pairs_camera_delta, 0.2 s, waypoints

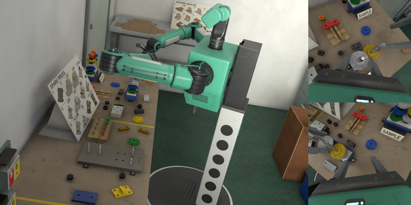R -120 -194 2216, -57 82 2, -61 -44 66, 73. L -120 -127 2084, -53 48 70, 70 -23 68, 57. Base. Camera 1771, 15 -88 -46

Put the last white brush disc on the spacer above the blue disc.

R: position x=+0 y=+0 z=+0 grip=-31 | L: position x=+0 y=+1 z=+0 rotation rx=-0.1 ry=+0.0 rz=+0.0 grip=+16 | base forward=+0 left=+0 turn_left=+0.0
